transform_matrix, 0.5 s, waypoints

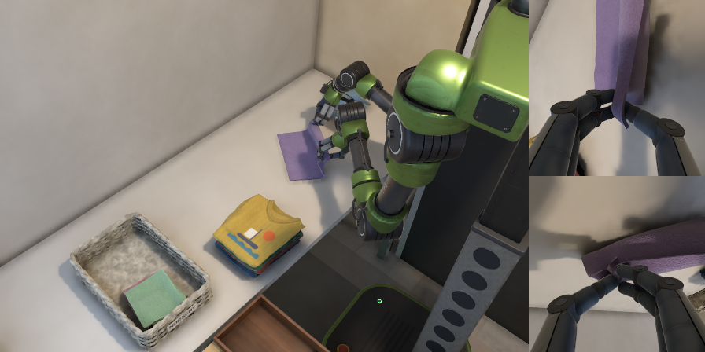R 588 -217 915, 21 44 -87, -68 71 19, 0, tips 0 -7 141, 12 8 144, -12 8 144. L 461 -81 915, 55 14 -83, -61 -61 -51, 0, tips 0 5 141, 12 -7 144, -12 -6 144. Base. Camera -140 978 2050, 44 -54 -72, -77 -64 1
right matrix: -0.702 -0.680 0.210 0.588 -0.553 0.707 0.441 -0.217 -0.449 0.194 -0.872 0.915; gripper: 0.000; thumb: 0.000 -0.007 0.141; index: 0.012 0.008 0.144; middle: -0.012 0.008 0.144
left matrix: 0.575 -0.610 0.545 0.461 -0.780 -0.609 0.142 -0.081 0.246 -0.507 -0.826 0.915; gripper: 0.000; thumb: 0.000 0.005 0.141; index: 0.012 -0.007 0.144; middle: -0.012 -0.006 0.144
base: 0.000 0.000 0.000

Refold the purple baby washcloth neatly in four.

right matrix: -0.688 -0.683 0.247 0.557 -0.558 0.715 0.422 -0.248 -0.464 0.152 -0.873 0.880; thumb: 0.000 0.015 0.128; index: 0.012 -0.010 0.135; middle: -0.012 -0.011 0.135
left matrix: 0.582 -0.600 0.549 0.428 -0.791 -0.574 0.211 -0.110 0.189 -0.557 -0.809 0.879; thumb: 0.000 -0.016 0.128; index: 0.012 0.011 0.135; middle: -0.012 0.010 0.135
